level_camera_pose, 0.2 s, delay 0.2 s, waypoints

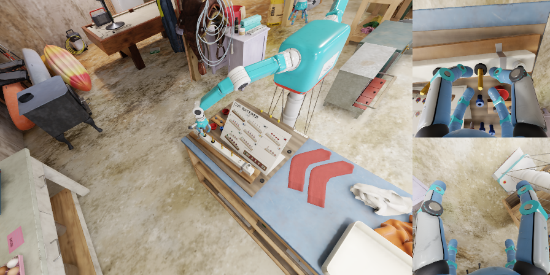R 654 592 1584, -1 100 0, -74 -1 -67, 126, tips 0 -73 123, 72 0 123, 0 72 123, -72 0 123. L -142 896 772, 0 100 1, -99 0 13, 38, tips 0 25 123, 26 0 123, 0 -26 123, -25 0 123. Base. Camera 1849, -11 78 62, 99 14 0
R663648646499600500426499433126t500500500i500500500m500500500r500500500 L465724443500600501401500513038t500500500i500500500m500500500r500500500 B500500500

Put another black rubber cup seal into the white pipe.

R663648646500600500426500432126 L465713444500600501401500513038
